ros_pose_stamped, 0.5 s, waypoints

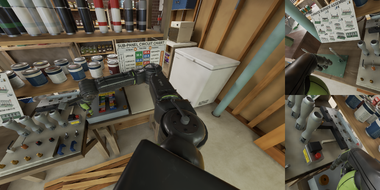R 515 -237 935, 0 1 -100, 100 -8 0, 26, tips 11 19 124, 18 77 126, 6 44 65, -10 41 58, -22 41 52. L 575 138 1145, 0 0 -100, -100 0 0, 96, tips 15 12 123, 21 -106 124, 4 -106 125, -13 -107 122, -28 -104 102. Base. Head -61 40. Camera 65 -76 1362, 37 -67 -64, -88 -48 0
right_pose: {position: {x: 0.5151, y: -0.2371, z: 0.9349}, orientation: {x: -0.736, y: -0.677, z: -0.004, w: 0.003}}
right_gripper: {position: 0.0264}
right_thumb: {thumb_x: 0.0106, thumb_y: 0.0189, thumb_z: 0.1237}
right_index: {index_x: 0.0179, index_y: 0.0767, index_z: 0.1256}
right_middle: {middle_x: 0.0065, middle_y: 0.0440, middle_z: 0.0654}
right_ring: {ring_x: -0.0096, ring_y: 0.0411, ring_z: 0.0580}
right_little: {little_x: -0.0221, little_y: 0.0409, little_z: 0.0519}
left_pose: {position: {x: 0.5746, y: 0.1376, z: 1.1450}, orientation: {x: 0.708, y: -0.707, z: -0.001, w: 0.001}}
left_gripper: {position: 0.0960}
left_thumb: {thumb_x: 0.0150, thumb_y: 0.0120, thumb_z: 0.1231}
left_index: {index_x: 0.0211, index_y: -0.1056, index_z: 0.1242}
left_middle: {middle_x: 0.0040, middle_y: -0.1062, middle_z: 0.1253}
left_ring: {ring_x: -0.0126, ring_y: -0.1069, ring_z: 0.1215}
left_little: {little_x: -0.0282, little_y: -0.1044, little_z: 0.1022}
base: {forward: 0.0000, left: 0.0000, turn_left: 0.000}
head: {pan: -1.066, tilt: 0.697}

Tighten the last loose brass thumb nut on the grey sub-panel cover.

right_pose: {position: {x: 0.4221, y: -0.2723, z: 1.0263}, orientation: {x: -0.733, y: -0.681, z: -0.001, w: 0.003}}
right_gripper: {position: 0.0513}
right_thumb: {thumb_x: 0.0151, thumb_y: 0.0015, thumb_z: 0.1244}
right_index: {index_x: 0.0159, index_y: 0.0917, index_z: 0.1256}
right_middle: {middle_x: 0.0065, middle_y: 0.0439, middle_z: 0.0738}
right_ring: {ring_x: -0.0096, ring_y: 0.0407, ring_z: 0.0650}
right_little: {little_x: -0.0217, little_y: 0.0397, little_z: 0.0577}
left_pose: {position: {x: 0.5735, y: 0.1374, z: 1.1458}, orientation: {x: 0.708, y: -0.707, z: -0.001, w: 0.001}}
